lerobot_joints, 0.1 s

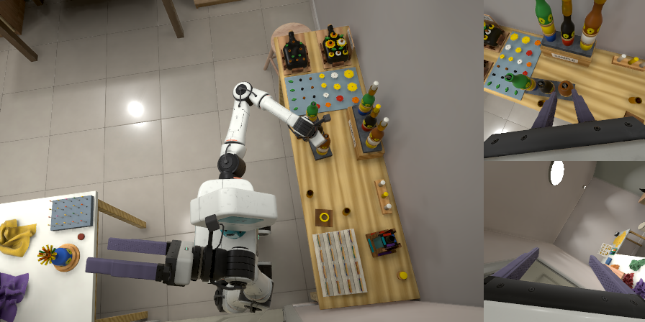R joints 156 -3 -15 31 10 69 -120, -105 -148 1023, -97 8 24, -20 36 -91, 128. L joints 106 83 -89 126 -102 96 72, 418 413 224, 35 22 -91, 53 -85 0, 38. Torso joints 311. Base. Camera 224 -209 1694, -10 33 -94, 99 0 -10
{"right_j1.pos": 156.0, "right_j2.pos": -3.3, "right_j3.pos": -14.6, "right_j4.pos": 31.1, "right_j5.pos": 9.8, "right_j6.pos": 69.0, "right_j7.pos": -120.5, "right_grip.pos": 100, "left_j1.pos": 106.3, "left_j2.pos": 83.2, "left_j3.pos": -89.4, "left_j4.pos": 126.0, "left_j5.pos": -102.1, "left_j6.pos": 95.6, "left_j7.pos": 72.3, "left_grip.pos": 30, "t1.pos": 310.7, "forward.pos": 0.0, "left.pos": 0.0, "turn_left.pos": 0.0}

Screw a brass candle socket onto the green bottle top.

{"right_j1.pos": 156.0, "right_j2.pos": -3.3, "right_j3.pos": -14.6, "right_j4.pos": 31.0, "right_j5.pos": 9.8, "right_j6.pos": 69.1, "right_j7.pos": -120.4, "right_grip.pos": 100, "left_j1.pos": 105.2, "left_j2.pos": 88.0, "left_j3.pos": -89.2, "left_j4.pos": 126.9, "left_j5.pos": -99.2, "left_j6.pos": 94.5, "left_j7.pos": 66.3, "left_grip.pos": 32, "t1.pos": 310.6, "forward.pos": -0.1, "left.pos": 0.0, "turn_left.pos": 0.0}
